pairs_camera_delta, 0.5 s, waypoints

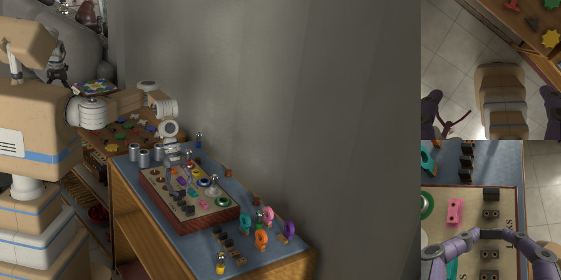R -106 188 1692, 20 98 5, -87 20 -44, 23, tips 0 -20 145, 0 20 146. L -676 -184 2066, -6 89 46, 97 16 -18, 126, tips 0 75 146, 0 -74 147. Base. Camera 1079, 6 -89 -46

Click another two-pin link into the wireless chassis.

R: position x=-2 y=+25 z=+12 rotation rx=+0.0 ry=-0.1 rz=+0.1 grip=-15 thumb thumb_x=+0 thumb_y=+30 thumb_z=-15 index index_x=+0 index_y=-41 index_z=-24 | L: position x=-1 y=+0 z=+0 | base forward=+0 left=+0 turn_left=+0.0
